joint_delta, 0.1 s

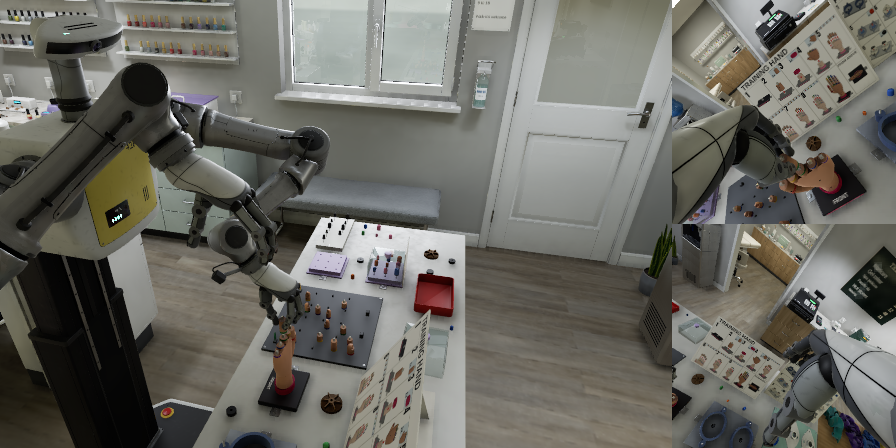R joints 69 75 -25 117 -100 102 -128, 514 -260 573, 0 0 -100, 100 0 0, 104, tips 9 -10 133, 25 112 135, 7 113 135, -11 113 131. L joints 78 29 -103 127 32 -92 124, 494 -25 216, 1 3 -100, -100 0 -1, 10, tips 16 -37 135, 25 -61 135, 6 -66 136, -11 -45 62. Torso joints 886. Base. Camera 811 -812 951, -20 85 -49, 97 24 1

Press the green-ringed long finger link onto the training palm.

L500501500501500500500490t501492498i499503499m500506498r500500501 B500500500
